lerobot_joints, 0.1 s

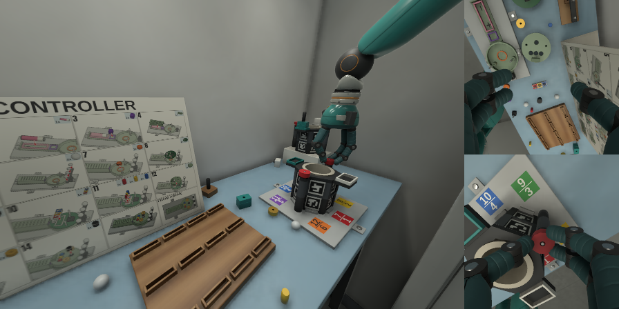R joints 19 125 -51 111 120 -45 131, 261 -559 129, 2 1 -100, -72 -69 -2, 13, tips 0 -17 145, 12 13 145, -12 15 147. L joints 101 59 -70 95 -77 97 29, 478 165 292, 0 0 -100, 87 -50 0, 62, tips 0 40 145, 12 -39 146, -12 -39 146. Torso joints 477. Base. Head -46 20. Camera 173 -67 291, 65 -67 -34, -72 -70 0
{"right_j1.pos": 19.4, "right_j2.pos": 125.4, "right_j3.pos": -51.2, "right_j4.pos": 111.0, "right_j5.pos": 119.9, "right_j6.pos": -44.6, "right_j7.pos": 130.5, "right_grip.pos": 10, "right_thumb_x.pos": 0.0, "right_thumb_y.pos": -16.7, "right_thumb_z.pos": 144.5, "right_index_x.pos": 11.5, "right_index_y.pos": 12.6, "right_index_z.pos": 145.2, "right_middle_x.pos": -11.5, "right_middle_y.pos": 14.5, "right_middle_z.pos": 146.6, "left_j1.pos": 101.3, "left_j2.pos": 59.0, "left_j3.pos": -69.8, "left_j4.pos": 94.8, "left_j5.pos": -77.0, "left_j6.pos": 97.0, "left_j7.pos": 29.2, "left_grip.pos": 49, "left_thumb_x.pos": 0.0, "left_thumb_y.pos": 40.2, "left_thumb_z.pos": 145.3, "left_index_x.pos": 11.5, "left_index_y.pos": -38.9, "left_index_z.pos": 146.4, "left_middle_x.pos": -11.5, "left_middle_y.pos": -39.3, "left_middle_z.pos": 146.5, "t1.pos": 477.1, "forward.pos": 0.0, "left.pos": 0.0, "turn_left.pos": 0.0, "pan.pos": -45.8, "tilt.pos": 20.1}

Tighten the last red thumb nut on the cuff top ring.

{"right_j1.pos": 16.3, "right_j2.pos": 126.3, "right_j3.pos": -49.1, "right_j4.pos": 111.0, "right_j5.pos": 121.6, "right_j6.pos": -43.6, "right_j7.pos": 151.8, "right_grip.pos": 0, "right_thumb_x.pos": 0.0, "right_thumb_y.pos": 14.9, "right_thumb_z.pos": 126.1, "right_index_x.pos": 11.5, "right_index_y.pos": -8.4, "right_index_z.pos": 134.5, "right_middle_x.pos": -11.5, "right_middle_y.pos": -12.5, "right_middle_z.pos": 133.1, "left_j1.pos": 101.3, "left_j2.pos": 59.1, "left_j3.pos": -69.7, "left_j4.pos": 94.9, "left_j5.pos": -77.0, "left_j6.pos": 96.9, "left_j7.pos": 29.3, "left_grip.pos": 50, "left_thumb_x.pos": 0.0, "left_thumb_y.pos": 40.7, "left_thumb_z.pos": 145.6, "left_index_x.pos": 11.5, "left_index_y.pos": -39.3, "left_index_z.pos": 146.4, "left_middle_x.pos": -11.5, "left_middle_y.pos": -39.6, "left_middle_z.pos": 146.5, "t1.pos": 477.1, "forward.pos": -0.1, "left.pos": 0.0, "turn_left.pos": 0.0, "pan.pos": -45.8, "tilt.pos": 20.1}
